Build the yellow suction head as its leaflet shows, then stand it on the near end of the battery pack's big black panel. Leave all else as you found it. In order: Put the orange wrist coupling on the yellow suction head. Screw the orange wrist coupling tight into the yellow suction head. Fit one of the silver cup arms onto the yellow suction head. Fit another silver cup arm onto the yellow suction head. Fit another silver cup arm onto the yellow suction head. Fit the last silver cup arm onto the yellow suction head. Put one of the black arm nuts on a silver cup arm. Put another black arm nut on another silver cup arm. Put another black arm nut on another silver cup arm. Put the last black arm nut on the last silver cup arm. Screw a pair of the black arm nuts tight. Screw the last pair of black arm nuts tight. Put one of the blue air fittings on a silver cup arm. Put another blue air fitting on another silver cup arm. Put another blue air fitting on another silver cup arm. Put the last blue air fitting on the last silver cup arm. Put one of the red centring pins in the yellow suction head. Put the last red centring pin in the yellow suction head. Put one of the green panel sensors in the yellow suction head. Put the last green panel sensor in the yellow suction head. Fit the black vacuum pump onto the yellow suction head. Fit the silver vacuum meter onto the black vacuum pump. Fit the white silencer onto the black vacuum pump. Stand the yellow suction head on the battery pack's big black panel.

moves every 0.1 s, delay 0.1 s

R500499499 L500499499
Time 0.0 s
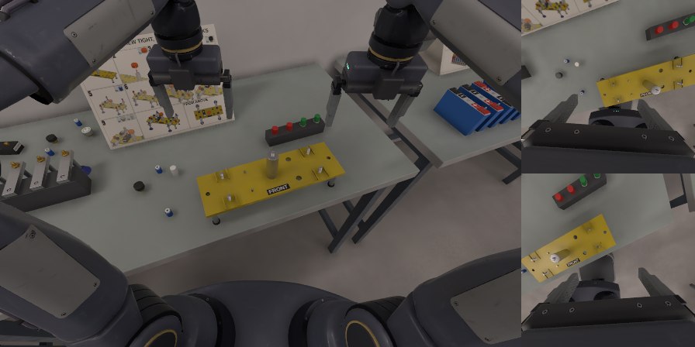C554 R548583338500600500600500497110e576537266 L469583345500600500600500497110e433536277 E501554

R500497499 L500497499
R500493499e500493500 L500493499e500493500
R499487499e500486500 L500487499e500486500
R499480499e500480500 L500480498e500480500
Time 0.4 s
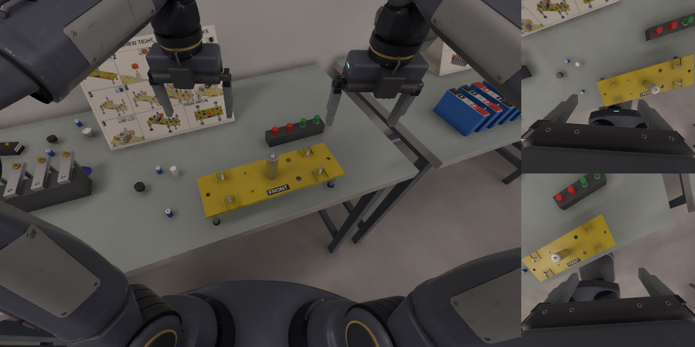C554 R548583338500600500600500497110e576538266 L469583345500600500600500497110e433537277 E501554

R500475499e500479501 L500475498e500479500
R500472499e500478501 L500472499e501478501
R500475498e500479501 L500475499e501479501
R500478499e500479500 L500478499e500479501
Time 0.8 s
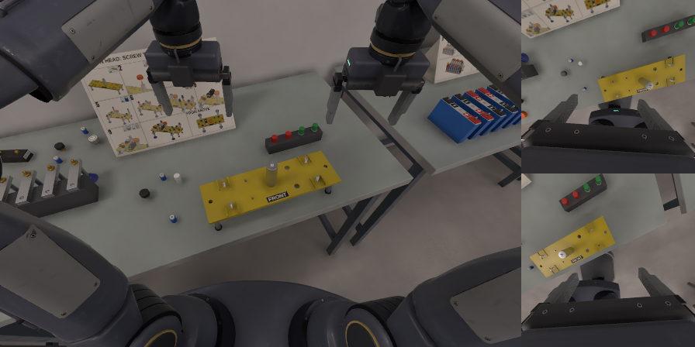C554 R548581338500600500600500497110e576537266 L469582345500600500600500497110e433536277 E501554

R500479499e500479500 L500479499e500479500
R500479499e500479500 L499479499e500479500
R500479499e500479500 L500479499e500479500
R500478499e500479500 L500478499e500479501
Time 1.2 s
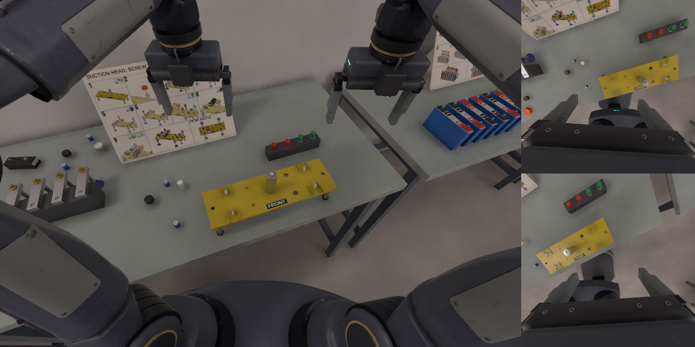C554 R548582338500600500600500497110e576537266 L469582345500600500600500497110e433536277 E501554

R499477498e500479500 L500478499e500479501
R499478498e500479500 L500478499e500479500
R500479499e500479500 L500479499e500479500
R500479499e500478500 L500479499e500478500
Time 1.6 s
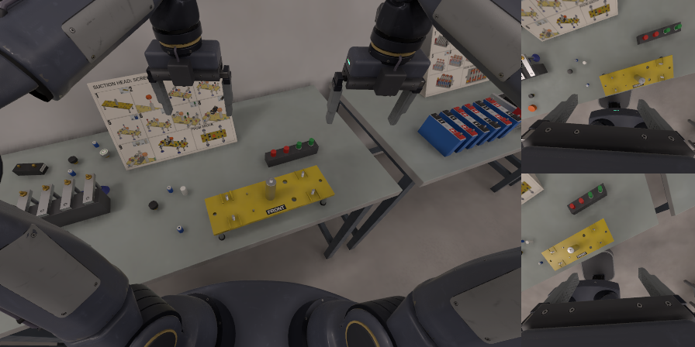C554 R548581338500600500600500497110e576537266 L469582345500600500600500497110e433536277 E501554

R500481499e500478500 L499482499e500478500
R500486499e500480500 L499486498e499480499
R500493499e500489500 L500492498e500489499
hold
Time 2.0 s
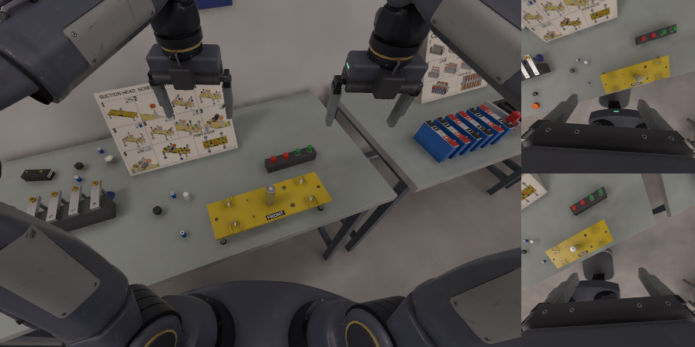C554 R548583338500600500600500497110e576538266 L469584345500600500600500497110e433537277 E501554

hold
hold
hold
L490506493
L480514488500499500496
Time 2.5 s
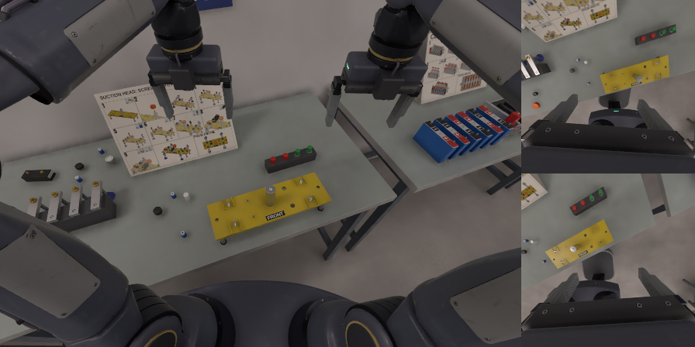C554 R548583338500600500600500497110e576537266 L469584345500600500600500497110e432536275 E501554

L468522481500498500500
L459528476500497500491
L455531473500497500500
L454531473500497500491
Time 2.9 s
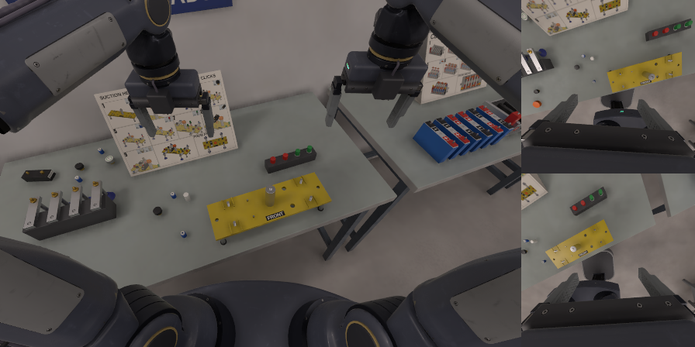C554 R548583338500600500600500497110e576537266 L454594337500600500600500500101e424536263 E501554

L453533473500496500500
L454533473500496500495
L453534472500495500500
L452533472500495501494
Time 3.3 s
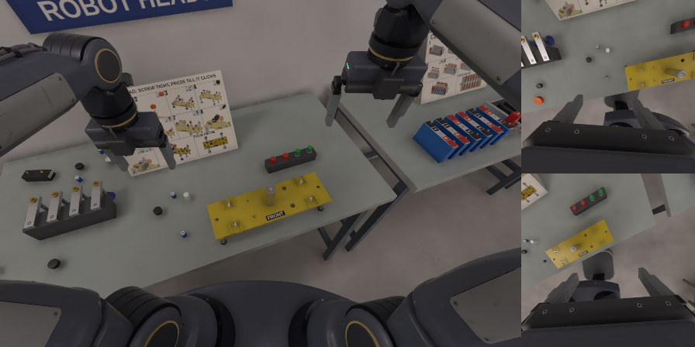C554 R548583338500600500600500497110e576537266 L435609326501600500600499505091e419538249 E501554

L453532472500495501500
L453533472500495500494
L454533472500495500500
L453533472500495501494
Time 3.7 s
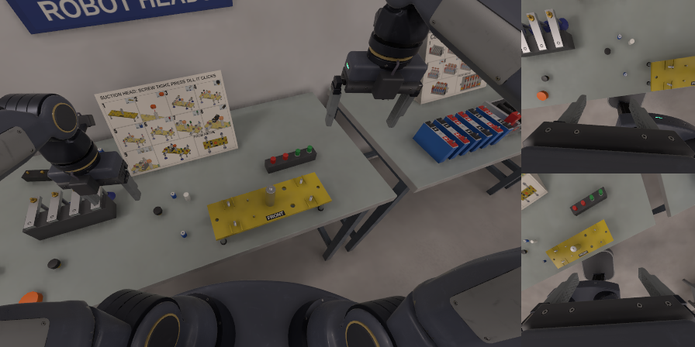C554 R548583338500600500600500497110e576537266 L414623315501600500599499513079e419539241 E501554

L453533472500495501500
L454533473500495501500
L454533473500495501500
L454532473500495500500
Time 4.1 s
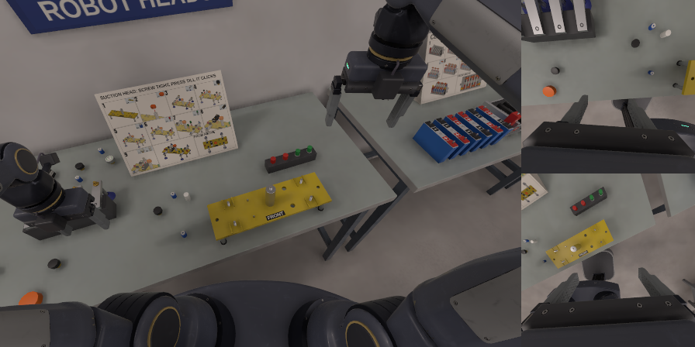C554 R548583338500600500600500497110e576537266 L397636305500600500598500519073e421538242 E501554

L453532474500496500500
L453533474500496501500
L453533473500496501500
L452533473500496501500
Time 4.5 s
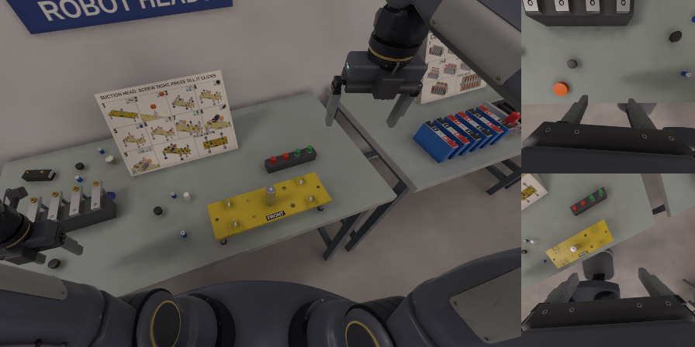C554 R548583338500600500600500497110e576537266 L377651294501600500597499525073e420537260 E501554

L451534473500496501500
R500499498 L453534473501496501500
L457531475501497501500
L463526479501498501500
